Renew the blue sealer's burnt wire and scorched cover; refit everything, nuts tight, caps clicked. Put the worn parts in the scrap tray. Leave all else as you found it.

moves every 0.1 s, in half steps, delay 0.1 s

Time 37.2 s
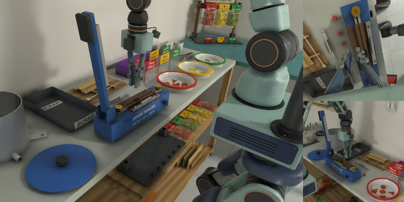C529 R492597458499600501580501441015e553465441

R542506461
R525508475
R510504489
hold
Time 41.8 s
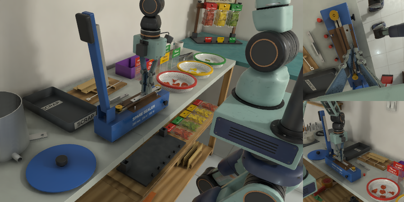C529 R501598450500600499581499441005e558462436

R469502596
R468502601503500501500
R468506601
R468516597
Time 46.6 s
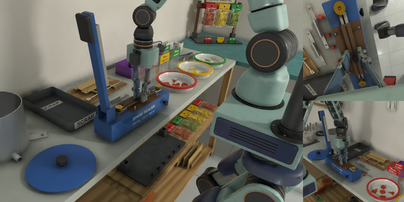C529 R496607453500600500580500440023e549468442

hold
R500488500
R500476500
R497464502
R489460505
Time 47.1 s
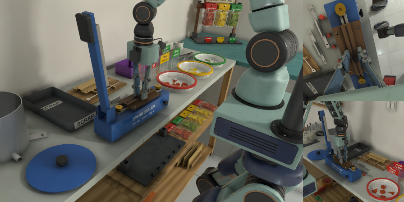C529 R496604453500600500580500440023e551467441

R467470511
R444486520499504498500
R420498526499528498500
R403502526500554500500
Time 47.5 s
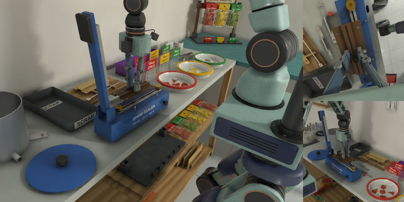C529 R489599455501600500580499439023e550467441

R399502515501564502500
R396502502501568502500
R398504490501568502500
R399506477501568502500
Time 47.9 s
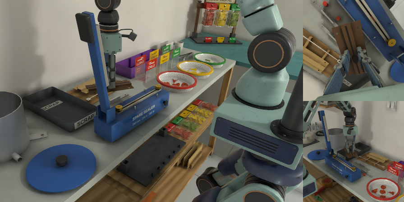C529 R465599458501600499539499408023e535476443

R401506469501568502500
R402504466501566502500
R402504466501566502500
R404506465501568502500
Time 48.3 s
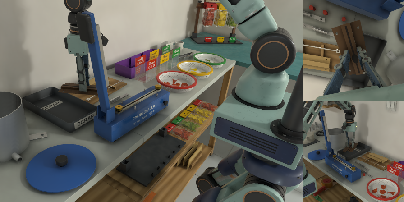C529 R443600451501600499488499401023e520487438

R410510468501564502500
R422516472501554502500
R450522484501534502500
R476524491499516503500
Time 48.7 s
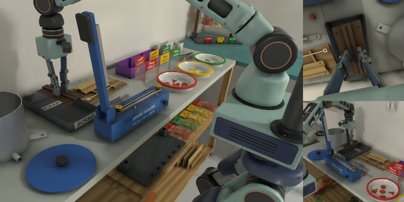C529 R425603444501600500447500415023e507502431

R493514500
R498504501
hold
hold
hold
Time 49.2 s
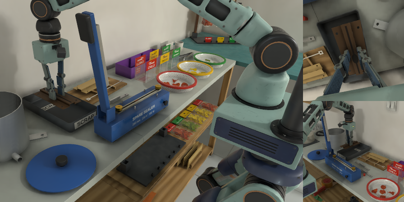C529 R423606444500600499444500417023e505506430

hold
hold
R501500502
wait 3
R496516505500498500500
R491536508
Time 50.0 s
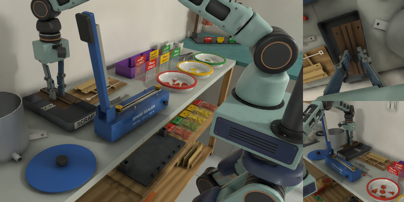C529 R423606444500600499444500417023e505506431

R491560508500496500500
R493572504
R497564502
R500548500
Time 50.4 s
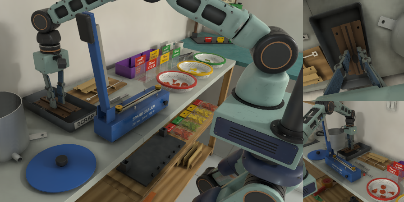C529 R422617445500600499446500416023e501514432

R500526500
R500510500500500500510
R500502500500500500508
hold
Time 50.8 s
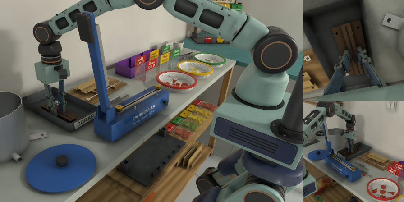C529 R421624446500600499446500416024e500517432

hold
hold
hold
R500480500
R500456500
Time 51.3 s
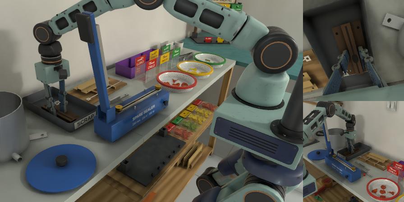C529 R422624445500600499446500416032e500517432

R502428499500498500500
R505408501500498500503
R521406504498498501500
R541422506498498501500
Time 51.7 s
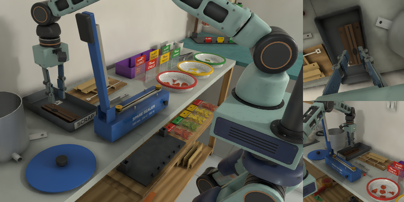C529 R422607446499600500447499415034e503509432

R569448510498496501500
R591476510
R604492514497498499500
R605498511497496499500
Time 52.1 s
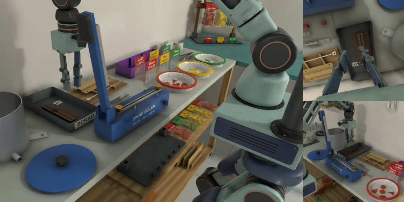C529 R439598448498600498449498414035e515490433

R606500501
R606500485499498498500
R595500461497496499500
R586500441
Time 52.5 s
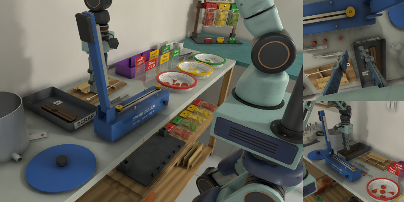C529 R459597448497600497451496413035e530476432

R574502434499498498500
R564502433499496498500
R544504450
R526506470
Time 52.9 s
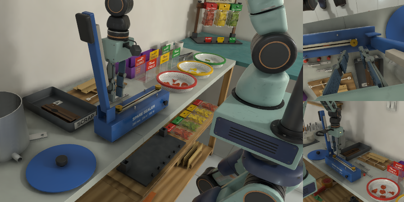C529 R477598433497600496453495412035e541467426

R512504486
hold
R500500500498500501500
hold
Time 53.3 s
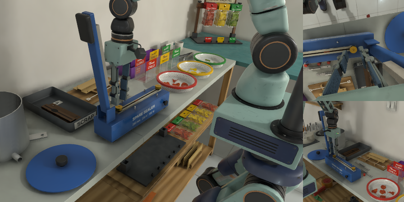C529 R479598430497600496453495412035e543466425

hold
R500512500
R502524499
R502530499
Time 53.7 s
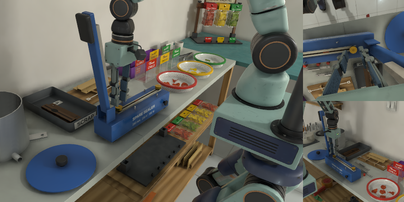C529 R479599430496600495453494412035e543466425

R501526497
R500518500
R500508500
R500502500
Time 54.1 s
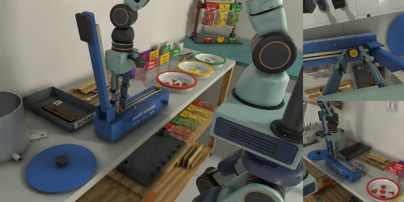C529 R480605430497600495453494412035e539468426

R500500500
R500500500500500500481
hold
hold
hold
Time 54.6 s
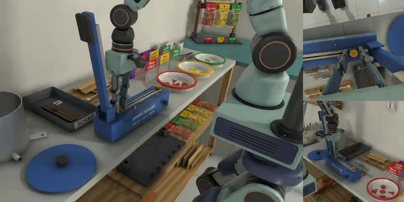C529 R480605430497600495453494412028e539469426

hold
hold
hold
hold
R500500500501464502500
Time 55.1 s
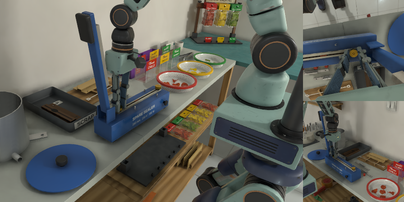C529 R480605430497600495453494412024e539469426

R500500500502426503500
R500500500502408503500
R500500500502404503504
R500500500503400505500
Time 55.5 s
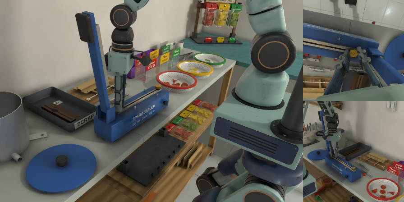C529 R480605430497600496496495400023e540469429

R500500500503400505500
R500500500503400505500
R500500500503400505500
R502500499503400505500
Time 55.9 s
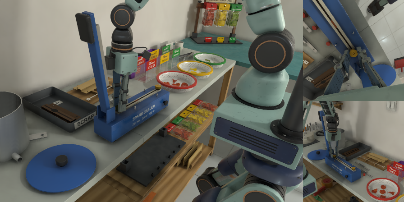C529 R480605430497600496566498425022e541470435

R501500497503400505500
R501500497503400505500
R502500499503398505500
R503500498501398506500
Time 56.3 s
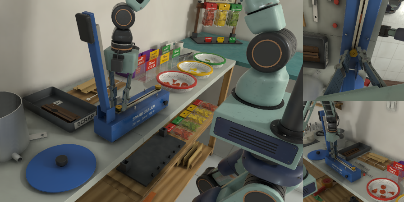C529 R479605430497600496600502492022e542471442

R503500498500400504500
R503500498502402503500
R503500498503400505500
R503500498501400506500
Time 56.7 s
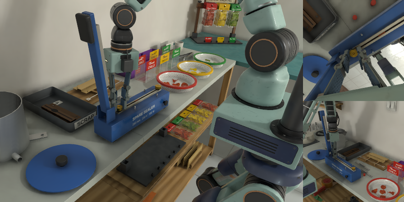C529 R479605430497600496577505563022e543474450

R504500500500400504500
R504500500502400503500e506518536
R504500500502404503500
R504500500501428502500
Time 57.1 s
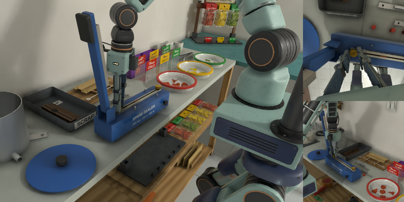C529 R479605430497600496512505599023e544477457

R504500500500460500511e504516526
R504500500499516498500
R504500500498568497500
R502500499497596495500
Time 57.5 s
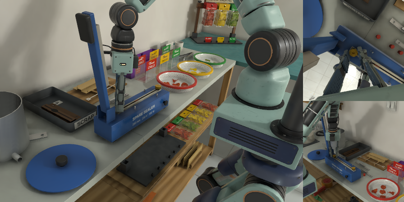C529 R480605430497600495485504599030e545480462

R500502500497604495500
R498500501497606495500
R500500500497606495500
R500500500497606495500
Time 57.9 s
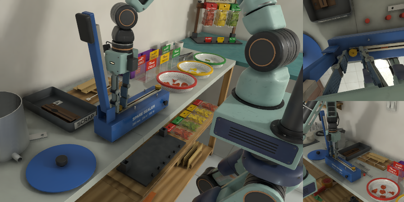C529 R480605430497600495557505582034e543475453

R500500500497606495500
R500498500497608495500
R500500500497608495500
R500500500497606495500
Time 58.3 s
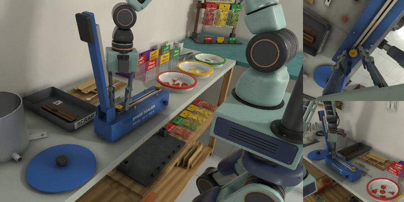C529 R480605430497600495599504514034e542472445

R500500500497604495500
R500500500497606495500
R500500500497608495500
R500500500497606495500
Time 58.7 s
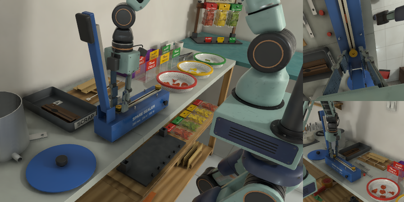C529 R480605430497600495578499438034e541470437

R500500500497606495500
R500500500497606495500
R500500500497606495500
R500500500497606495500
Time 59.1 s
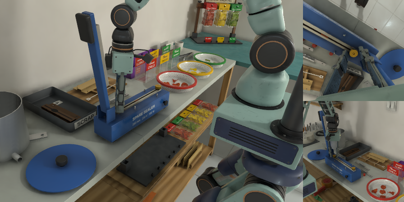C529 R480605430497600495509496400034e540469431

R500500500497608495500
R499500498497606495500
R499500498497602495500
R500500500497584495500
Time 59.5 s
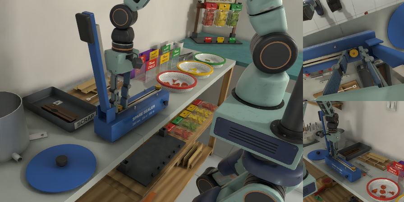C529 R480605430497600496434495425034e539469424

R500500500498554497485
R500500500500492500500
R500500500502436503500
R501500502503406505500
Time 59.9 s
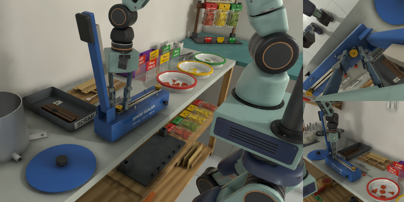C529 R479605430497600495409496458031e538469422

R501500502503394505500
R501500502503392505500
R500500500503392505500
R500500500503392505500
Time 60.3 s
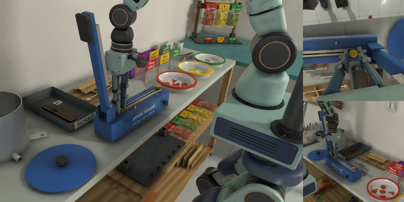C529 R480605430497600496470495405024e539469427

R500500500503392505500
R500500500503392505500
R500500500503392505500
R500500500503390505500
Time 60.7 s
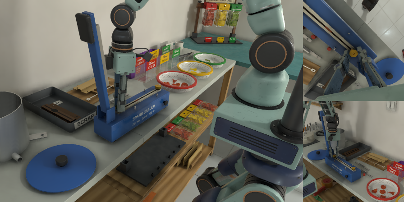C529 R480605430497600496549498413024e540469434

R501498497503392505500
R501498497503394505500
R502500499503390505500
R502500499501390506500
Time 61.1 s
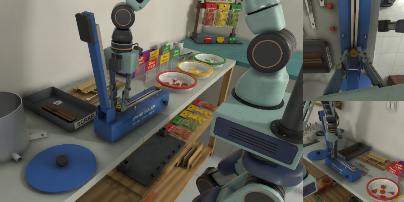C529 R479605430497600496597502477024e541471441

R503500498501392506500
R503500498503392505500
R503500498503392505500
R503500498502392503500
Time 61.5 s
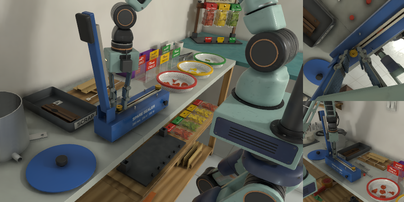C529 R479605430497600496583505556024e543473448

R503500498502392503500
R504500500500392504500
R504500500500396504500
R504500500501420502500
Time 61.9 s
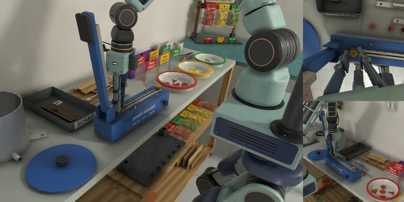C529 R479605430497600496516504599024e544478457

R504500500500450500500e504522533
R504500500500476500500
hold
hold
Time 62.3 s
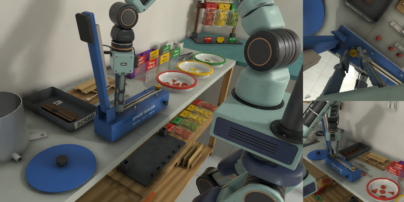C529 R479605430497600495474504596024e545481464

R504500500498540497510
R504500500497578495500
R502500499497598495500
R498500501497606495500
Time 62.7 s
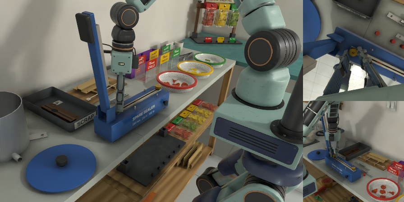C529 R480605430497600495501505600030e545479461

R500500500497606495500
R500500500497606495500
R500500500497608495500
R498500501497606495500
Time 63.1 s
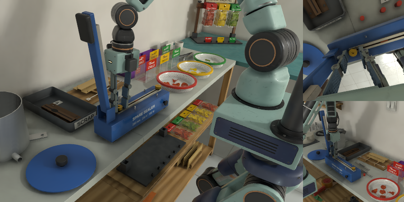C529 R480605430497600495573506569034e544474452

R500500500497606495500
R500500500497606495500
R500498500497608495500
R500500500497606495500
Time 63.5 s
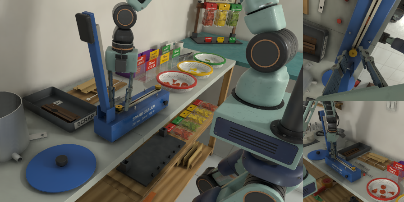C529 R480605430497600495600503494034e542471443

R500500500497604495500
R500500500497608495500
R500500500497606495500
R500500500497606495500
